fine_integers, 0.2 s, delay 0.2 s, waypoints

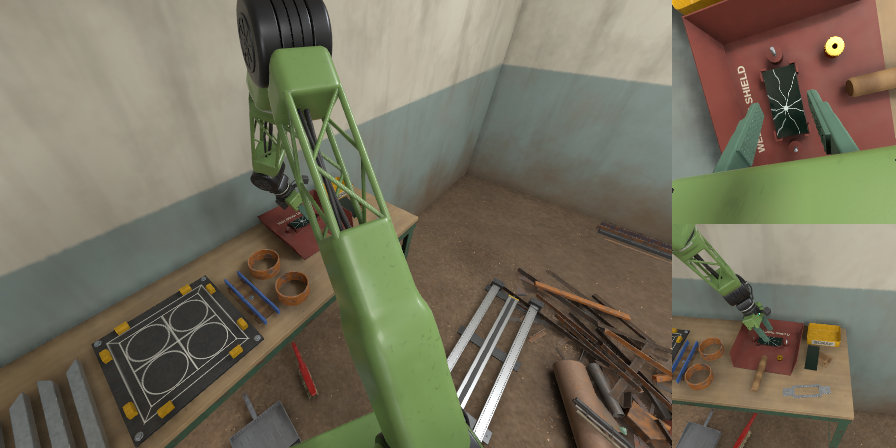R 862 0 878, 19 -43 -88, -91 -40 0, 58. Base. Camera 21 166 1523, 73 -26 -64, -34 -94 0
86229,-28,87754,23576,-15356,5868,5785,0,0,0

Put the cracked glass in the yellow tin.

86306,184,87732,23604,-15377,5838,5785,28,-50,2
